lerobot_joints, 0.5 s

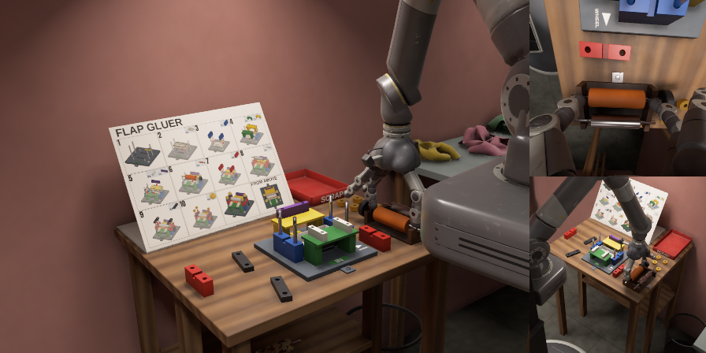R joints 27 41 -2 112 -3 30 -34, 498 -238 58, 1 0 -100, 99 -11 1, 111, tips 0 -69 176, 30 123 159, 0 66 178, -30 122 159. Torso joints 797. Base. Camera -238 735 547, 74 -60 -32, -64 -77 -4
{"j1.pos": 26.8, "j2.pos": 41.1, "j3.pos": -2.4, "j4.pos": 112.3, "j5.pos": -3.2, "j6.pos": 30.2, "j7.pos": -34.0, "grip.pos": 73, "thumb_x.pos": 0.0, "thumb_y.pos": -68.7, "thumb_z.pos": 175.6, "index_x.pos": 30.3, "index_y.pos": 122.7, "index_z.pos": 158.8, "middle_x.pos": 0.0, "middle_y.pos": 65.8, "middle_z.pos": 178.2, "ring_x.pos": -30.3, "ring_y.pos": 122.5, "ring_z.pos": 159.0, "t1.pos": 797.2, "forward.pos": 0.0, "left.pos": 0.0, "turn_left.pos": 0.0}

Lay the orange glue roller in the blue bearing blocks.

{"j1.pos": 27.0, "j2.pos": 41.1, "j3.pos": -2.2, "j4.pos": 112.5, "j5.pos": -3.1, "j6.pos": 29.8, "j7.pos": -34.2, "grip.pos": 68, "thumb_x.pos": 0.0, "thumb_y.pos": -67.5, "thumb_z.pos": 175.6, "index_x.pos": 30.3, "index_y.pos": 125.2, "index_z.pos": 156.4, "middle_x.pos": 0.0, "middle_y.pos": 59.1, "middle_z.pos": 178.0, "ring_x.pos": -30.3, "ring_y.pos": 124.5, "ring_z.pos": 157.0, "t1.pos": 797.1, "forward.pos": 0.0, "left.pos": 0.0, "turn_left.pos": 0.0}
